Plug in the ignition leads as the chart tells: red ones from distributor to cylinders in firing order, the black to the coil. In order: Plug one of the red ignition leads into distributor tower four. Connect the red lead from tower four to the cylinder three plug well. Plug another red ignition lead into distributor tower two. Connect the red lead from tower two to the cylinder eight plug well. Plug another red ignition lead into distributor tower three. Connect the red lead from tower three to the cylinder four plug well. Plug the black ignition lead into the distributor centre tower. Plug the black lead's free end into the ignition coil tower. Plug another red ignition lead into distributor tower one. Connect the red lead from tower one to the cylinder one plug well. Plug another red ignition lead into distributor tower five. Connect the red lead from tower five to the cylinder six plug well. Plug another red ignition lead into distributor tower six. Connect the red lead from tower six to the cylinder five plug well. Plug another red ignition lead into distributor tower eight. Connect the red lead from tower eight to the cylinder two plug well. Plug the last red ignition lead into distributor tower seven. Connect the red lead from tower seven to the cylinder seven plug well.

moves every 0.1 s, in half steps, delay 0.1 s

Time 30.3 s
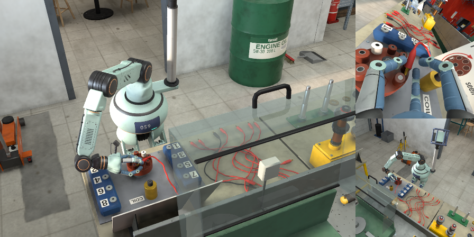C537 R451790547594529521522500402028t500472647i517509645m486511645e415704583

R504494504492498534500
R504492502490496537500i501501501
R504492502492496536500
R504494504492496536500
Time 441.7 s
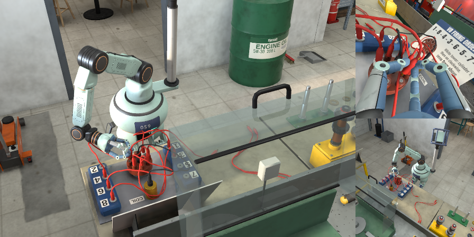C537 R438779554590521462462500408009t500480646i507505644m493504643e404685599

R490514498t501521489i495486493m499489497
R494516496t501520490i495486493m499490497
R500516494t501519491i496487494m499491498
R504512496t501518491i496488494m498491498
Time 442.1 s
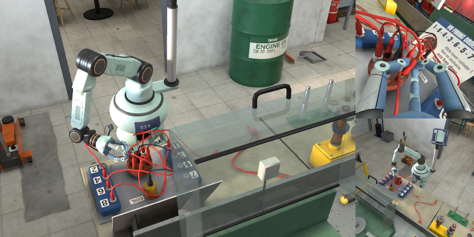C537 R436782553590521462462500408009t500480646i507505644m492504644e402688598

R502508498t501518492i497488495m498492499
R498506502t501518492
R496504506t501517492
R494502508t501517492i497489495m498493499
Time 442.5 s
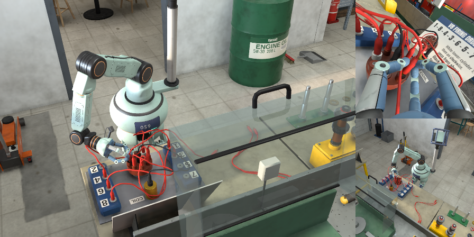C537 R436784553590521462462500408010t500479646i508505644m492504644e402690597

R494504510
R494504510
R494504508
R496506504
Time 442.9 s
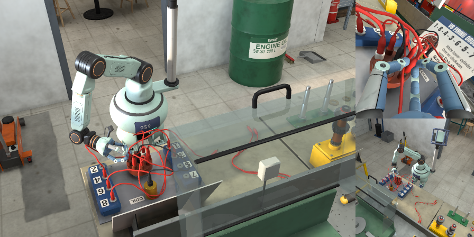C537 R435784555590520462461500408011t500479646i509505644m493505644e401690597

R498508500
R500510498
hold
R502508498
